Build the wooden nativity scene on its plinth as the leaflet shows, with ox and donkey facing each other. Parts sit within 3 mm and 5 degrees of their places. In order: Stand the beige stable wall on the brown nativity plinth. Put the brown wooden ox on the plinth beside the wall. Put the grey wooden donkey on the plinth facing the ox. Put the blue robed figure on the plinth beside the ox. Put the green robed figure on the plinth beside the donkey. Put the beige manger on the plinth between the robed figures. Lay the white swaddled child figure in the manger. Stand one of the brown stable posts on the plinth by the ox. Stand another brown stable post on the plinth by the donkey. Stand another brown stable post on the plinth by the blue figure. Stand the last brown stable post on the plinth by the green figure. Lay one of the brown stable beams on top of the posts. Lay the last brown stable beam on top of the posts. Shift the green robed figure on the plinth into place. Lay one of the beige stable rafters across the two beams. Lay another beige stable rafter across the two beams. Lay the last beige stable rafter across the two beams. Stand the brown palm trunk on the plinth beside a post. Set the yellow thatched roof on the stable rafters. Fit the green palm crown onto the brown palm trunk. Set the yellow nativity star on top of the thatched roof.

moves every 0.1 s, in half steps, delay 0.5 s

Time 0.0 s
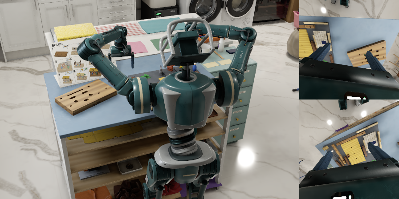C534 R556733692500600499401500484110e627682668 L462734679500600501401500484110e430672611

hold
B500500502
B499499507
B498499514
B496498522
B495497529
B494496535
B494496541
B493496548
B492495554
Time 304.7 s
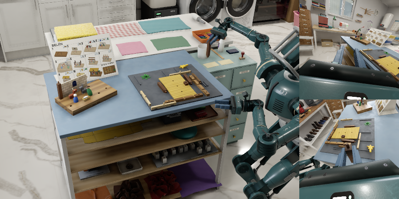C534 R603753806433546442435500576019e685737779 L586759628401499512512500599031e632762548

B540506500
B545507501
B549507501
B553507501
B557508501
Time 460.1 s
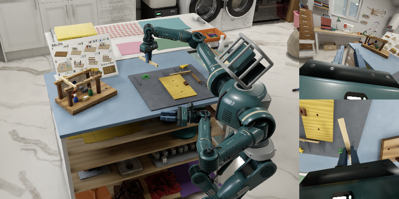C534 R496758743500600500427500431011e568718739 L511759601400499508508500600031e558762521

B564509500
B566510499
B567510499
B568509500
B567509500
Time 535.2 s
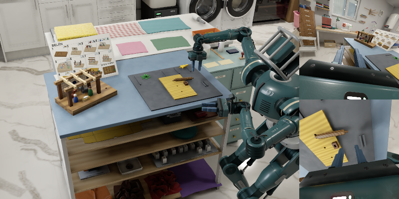C534 R579781758498600496595503531035e654722772 L569760622400499506506500600031e619762544

R476502512516440523500
R474498502514442525500
R475494487511442528500
R480492474507442529500
R484492467504444528500
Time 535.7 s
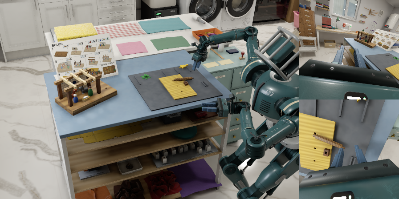C534 R578784772476596515559502581035e666722772 L569760622400499506506500600031e619762544

R489490463502448526500
R493492469501460520500
R495494479501474514500
R497498488
R501500496500496502500
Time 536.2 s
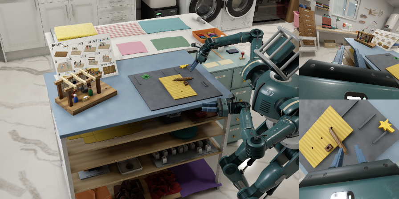C534 R572783769447585503507501600035e676728773 L569760622400499506506500600031e619762544

hold
hold
R500506500
R500512500498500499500
R500520498498498499500
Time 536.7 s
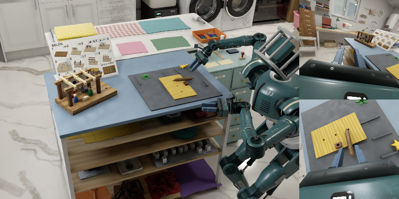C534 R570782763437576488481499598035e680733773 L569760622400499506506500600031e619762544

R500526498
R500524500500498500500
R500516500
R500508500
hold
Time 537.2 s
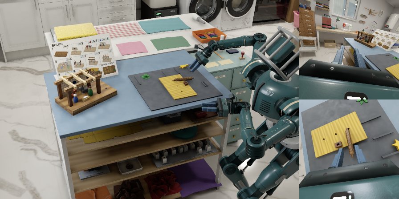C534 R570783763437576487480500598035e680733773 L569760622400499506506500600031e619762544

hold
hold
hold
hold
hold
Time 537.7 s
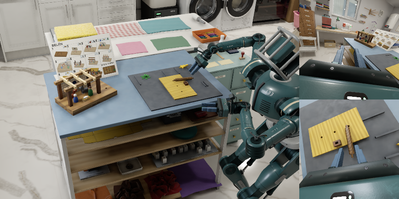C534 R570788763437576486479500598035e679734774 L569760622400499506506500600031e619762544

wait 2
R500508502
R499520502500500498500
R499532502
R498540500
R500536500
R502530500e497508503
R502520500
R500510500
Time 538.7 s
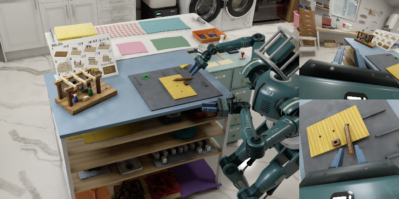C534 R570792763438577486479501598035e678734774 L569760622400499506506500600031e619762544

R498504500
hold
hold
hold
R502500500500500500465
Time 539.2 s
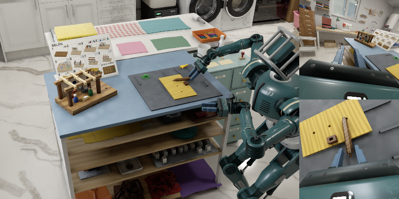C534 R570799763438577486479501598035e677735775 L569760622400499506506500600031e619762544

hold
R500500500
hold
hold
hold
hold
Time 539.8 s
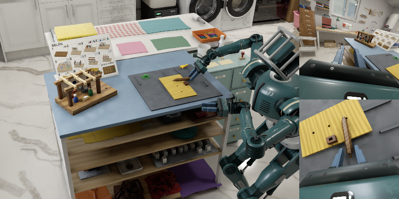C534 R570799763438577486479501598025e677735775 L569760622400499506506500600031e619762544

hold
R500490500
R500480500
R500464500
R500450500
R500442500
R500440500
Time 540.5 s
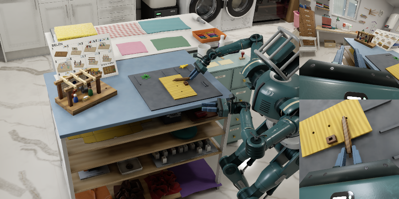C534 R570799763438577486479501598020e676735775 L569760622400499506506500600031e619762544

R500440500
R502442501
R509450502505494497500e508504500
R520464506511486495500
R534488513521474491500
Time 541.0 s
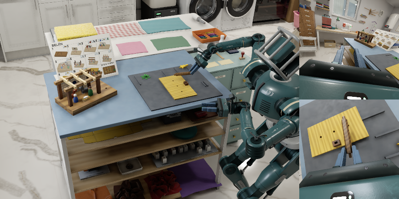C534 R570785763438577486479501598020e679734774 L569760622400499506506500600031e619762544

R548508520530464489500
R553518525538456487500
R552518531542454488500
R547516536543452492500
R538510538542452496500
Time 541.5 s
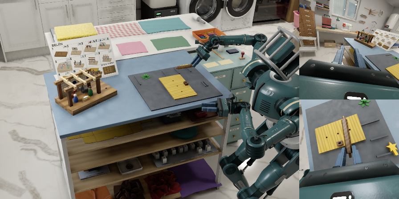C534 R573774764441579486471495596020e681734773 L568760622400499506506500600031e619762544

R527504537543452498500
R515500529544452496500
R499496515543454490500
R484494502541456482500
R468488493542458478500e441488520
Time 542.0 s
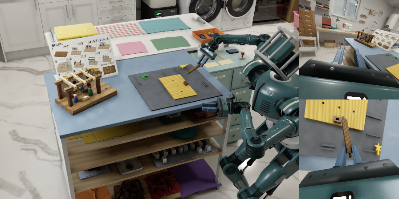C534 R587778772452588496434468568020e687734771 L569760622400499506506500600031e619762544

R457482490544458477500
R447474492547460481500
R439466494548460485500
R429458494549460489500
R419454494547460491500
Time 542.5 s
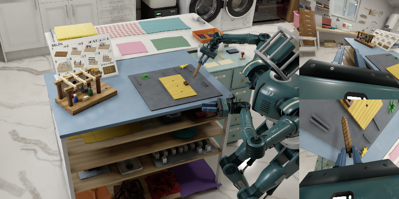C534 R587777777460591512411458517020e686732771 L569760622400499506506500600031e619762544

R416450493544464496500
R420450490541468499500e401570509
R430454490533474503500e389618501
R445466494525482502500e390640486
R455474494519486502500
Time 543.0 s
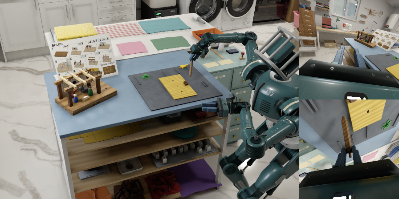C534 R568767775464584540410480461020e659733776 L569760622400499506506500600031e619762544

R458470487519486504500
R460470487519486504500e459510483
R465474490517488502500e475496489
R476484495509492502500
R491496498502496501500
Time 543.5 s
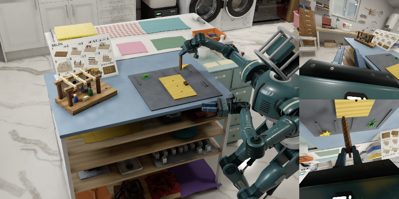C534 R552758773454572552421493439020e636755776 L568760622400500506506500600031e619762544

hold
R500498500
hold
hold
B503500500
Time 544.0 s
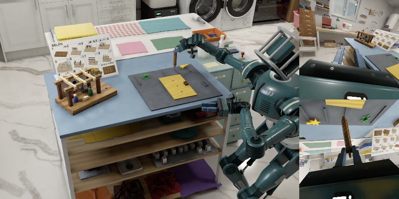C534 R543752770447564556428500431020e624761771 L569760622400499506506500600031e619762544

B510501500
B519503500
R498502499 B528505500
B536505500
B543506500
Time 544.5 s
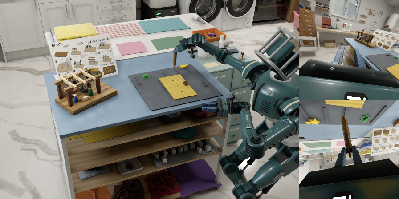C534 R543751770447564556428500431020e624761771 L568760622400499506506500600031e619762544

B549507499
B555508499
B559509500
B563509500
B566509499
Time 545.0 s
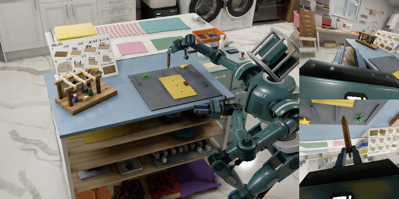C534 R527751765447564555428500430020e609761765 L553760616400499506506500600031e603762538

B568510499
B568510500
B568510500
B567509500
B564509499
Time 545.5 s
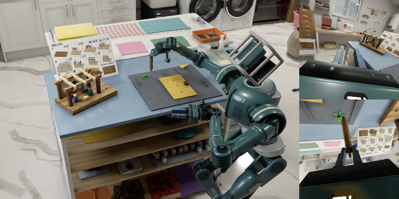C534 R496751753447564556428500431020e577761754 L521760605400499507507500600031e571762527

B560509499
B556508500
B550507500
B544506500
B537506500
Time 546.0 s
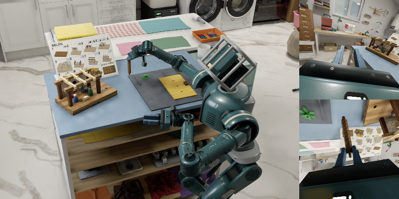C534 R464752742447564556428500431020e549761744 L489760594400500507507500600031e542762517

B529505500
B521503500
B513501500
hold
hold
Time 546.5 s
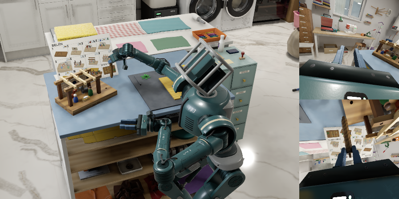C534 R436752732447564556428500431020e517761733 L460760584400500507507500600031e511762505

R502500500 B500500500
R500508498
R496520499
R496534499
R495544497
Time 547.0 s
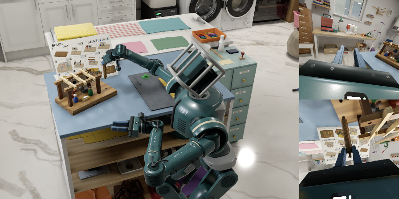C534 R430752730447564556428500431020e511761730 L454760582400500507507500600031e504762503

R495546495
R495542495498500499500
R498534499
R500526500
R500516498
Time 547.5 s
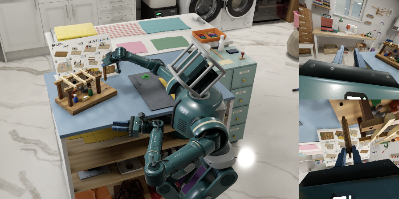C534 R429758730447564556428500431020e514761732 L454760582400499507507500600031e505762503

R500508500
R500504500
hold
hold
hold
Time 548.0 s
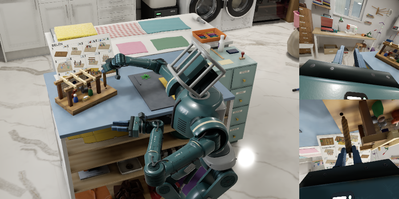C534 R428767729448565555427500431020e517760733 L454760582400499507507500600031e504762503

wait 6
R504500499502500500500
R506502501
R508504500
R506506501
R502506501
R500508500
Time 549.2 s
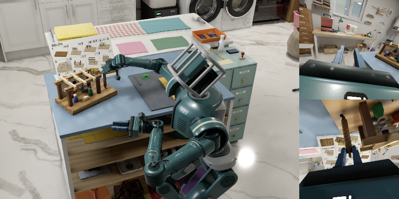C534 R428767729447565555428500431020e518760734 L454760582400499507507500600031e504762503

R500512498
R500512500
R502512500
R500510500
R500508500
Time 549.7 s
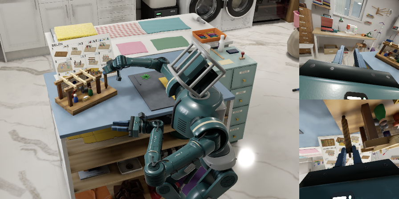C534 R430769729448564556428501431020e520758734 L454760582400499507507500600031e504762503

R500506500
hold
hold
hold
R500500500500502500510
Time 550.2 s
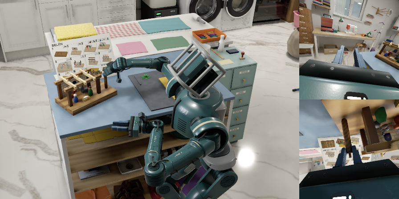C534 R430772729448564556428501431020e521757735 L454760582400499507507500600031e504762503

R500500500500502500509
R500500500500500500500
hold
hold
hold
R500496500 L500496500
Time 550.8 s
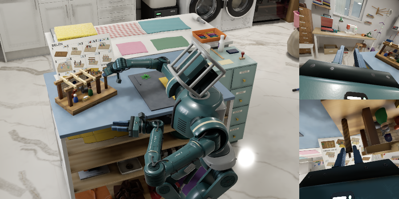C534 R430772729448564556427501432029e521757735 L454760582400499507507500600031e504762503

R500486500e500486500 L500484500e500484500
R500470500e502468500 L500468500e500468500
R500454500e500458500 L500456500e500456500
R500446500e498458499 L500448500e500452500
R500448500e498458499 L500450500e500452500
R500454500e500456500 L500454500e500454500
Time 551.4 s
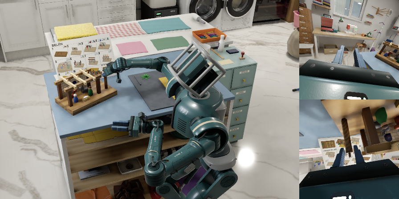C534 R430772729448564556427501431029e521757735 L454759582400500507507500600031e504762503

R500458500e500454500 L500456500e500456500
R500466500e504452501 L500464500e500462500
R500482500e505464503 L500482500e500476500
L500496500
hold
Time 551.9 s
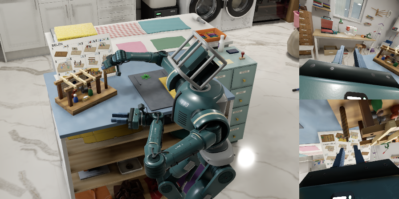C534 R430759729448564556427501432029e521747735 L454746582400500507507500600031e504750503

hold
hold
R502500500
R515508501497502497500
R532518505492504494507
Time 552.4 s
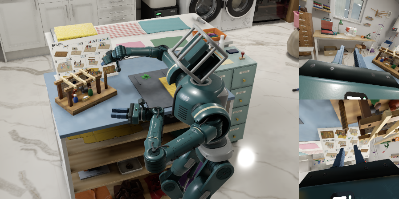C534 R430753729448564556427501432029e521737735 L454740582400500507507500600031e504742503

R558530509485508489500e558424511
R578542511480512484500e571402506
R591548510477514483500e575404497
R596552508475514481500e574424491
R600552508473516480500e573442489
R602550505471516480500
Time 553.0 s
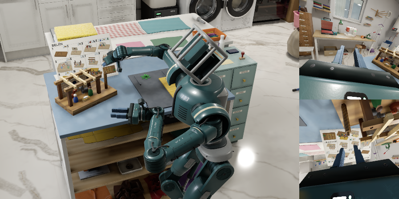C534 R435756730451568555426501433036e528729737 L454740582400499507507500600031e504742503

R603546503469516481500
R602544499467516481500
R603540493467516481500
R603536484467516483500
R600530479470516484500
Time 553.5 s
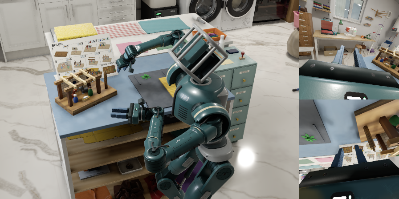C534 R458768732469584544418500443036e544711735 L454740582400499507507500600031e504742503

R591524477472514486500
R567516480477510489500e545500483
R544510486486508493500
R521506493493504496500
hold
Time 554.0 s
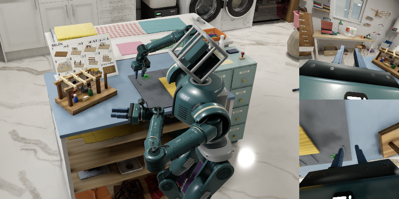C534 R489780730491598517409499458036e566701728 L454740582400499507507500600031e504742503

R500500500
hold
B499500500
B493499500
B482498500
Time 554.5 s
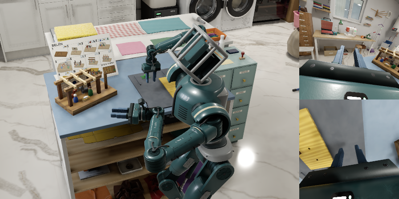C534 R503784726499600503406500465036e573701725 L454740582400499507507500600031e504742503

B468496500
B456495499
B447494499
B441494499
B439493500
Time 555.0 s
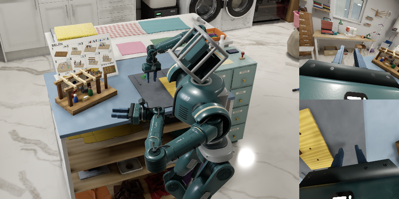C534 R504784727499600503406500465036e574701725 L456740582400500507507500600031e505742504

B440493500
B443493499
B449494499
B457496500
B469497500
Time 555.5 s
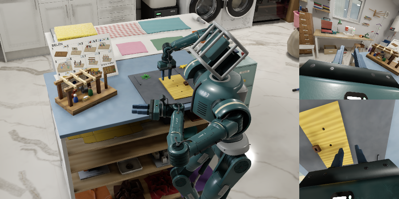C534 R531784735499600503406500465036e598701733 L482740591400499507507500600031e529742511

B482498500
hold
hold
hold
hold
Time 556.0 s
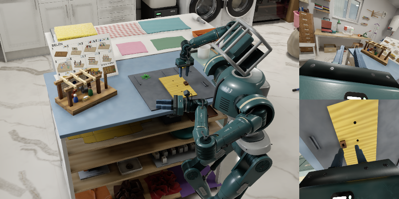C534 R560784745499600503406500465036e630701743 L511740600400499507507500600031e560742521

hold
hold
hold
R503506503
R504512507
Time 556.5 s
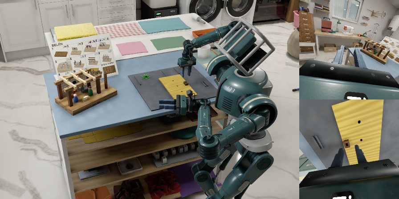C534 R560784745499600503406500465036e631701743 L511740600400500507507500600031e561742522

R505520511
R507526513
R507522511500502502500
R506514509
hold
R500502502
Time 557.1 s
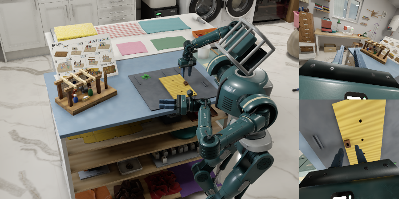C534 R561786746499600503406500465036e631702744 L512740600400499507507500600031e561742522

hold
hold
hold
hold
hold
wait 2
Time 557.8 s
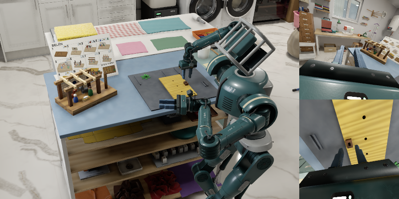C534 R562790748498600503406499466036e631702744 L512740600400499507507500600031e561742522

R500508498
R500520498500500498500
R498532499
R498540500
R500536500
R500528500
R500520500
R500512500
hold
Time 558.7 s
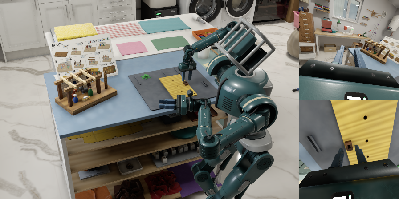C534 R562796748499600502406500466036e628703746 L512740600400500507507500600031e561742522

hold
hold
R500500500500498500465
hold
R500500500500500500500
